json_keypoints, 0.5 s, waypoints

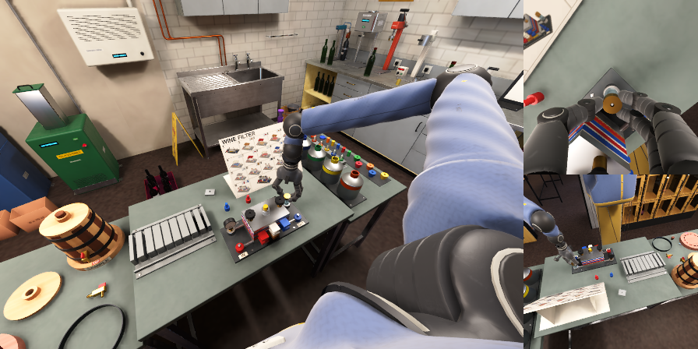R 596 -448 92, 0 0 -100, -77 -64 0, 21, tips 0 -23 175, 15 21 177, -15 20 177. Base. Camera 129 -50 773, 65 -36 -67, -49 -87 0
{"arm": {"points": [596.6, -448.4, 211.8, 612.1, -435.0, 91.8, 580.6, -461.3, 91.8], "thumb": [0.0, -22.8, 175.5], "index": [15.2, 21.2, 177.3], "middle": [-15.2, 20.3, 176.9]}, "base": [0.0, 0.0, 0.000]}

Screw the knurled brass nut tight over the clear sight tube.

{"arm": {"points": [596.4, -449.1, 212.4, 609.1, -451.4, 92.4, 583.8, -445.6, 92.4], "thumb": [0.0, -8.2, 169.9], "index": [15.2, 8.7, 173.5], "middle": [-15.2, 8.0, 172.9]}, "base": [0.2, -0.1, 0.000]}
